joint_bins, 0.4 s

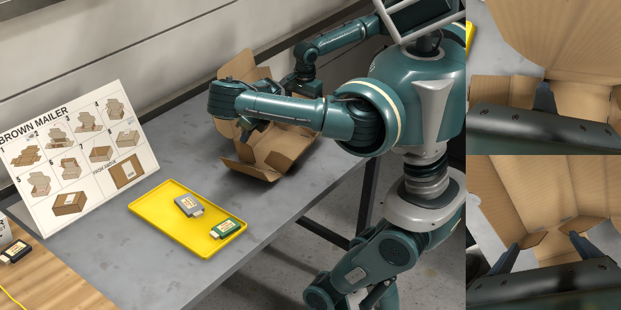R joints 84 35 -98 103 84 -80 -22, 433 -119 94, -1 0 -100, 100 2 -1, 100. L joints 97 32 -117 111 62 -64 91, 477 123 95, 39 2 -92, 6 -100 0, 0. Torso joints 410. Base. Camera -489 1277 1120, 54 -61 -59, -76 -65 -1

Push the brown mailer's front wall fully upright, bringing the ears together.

126 127 128 124 127 131 125 176 128 128 128 128 128 128 128 1 128 128 128 128
